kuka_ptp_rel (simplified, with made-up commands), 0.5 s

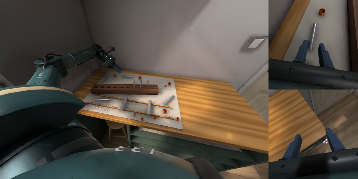R joints 121 79 -96 120 -99 78 42, 471 -351 233, 64 -1 -77, 0 -100 1, 60. L joints 78 69 -81 53 -48 77 -82, 538 482 66, 36 -61 -71, -86 -51 0, 26. Torso joints 264. Base. Head 35 42. Camera 98 47 417, 61 42 -67, 57 -82 0

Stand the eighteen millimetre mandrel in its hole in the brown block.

L: PTP_REL {A1 -1.62, A2 -1.53, A3 -0.09, A4 0.86, A5 0.14, A6 -2.80, A7 0.47}
L: GRIP(30.3)
